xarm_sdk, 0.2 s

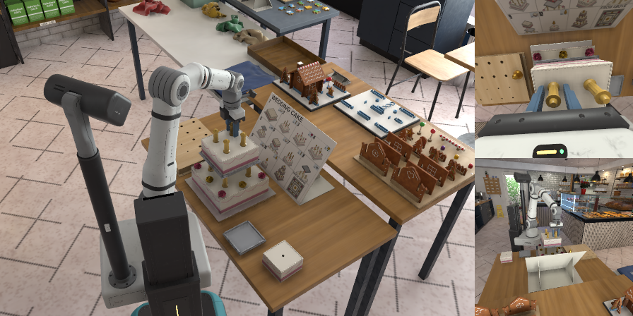R 374 -326 264, 0 -1 -100, -95 -32 0, 38. Base. Camera -964 11 1330, 73 -19 -66, -25 -97 1
arm.set_servo_cartesian([373.7, -325.9, 264.1, -179.9, -0.6, -71.3])
arm.set_gripper_position(291)
base.move(0.0, 0.0, 0.0)

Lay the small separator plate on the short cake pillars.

arm.set_servo_cartesian([373.8, -325.9, 273.9, -179.9, -0.5, -71.3])
base.move(-0.1, 0.0, 0.0)
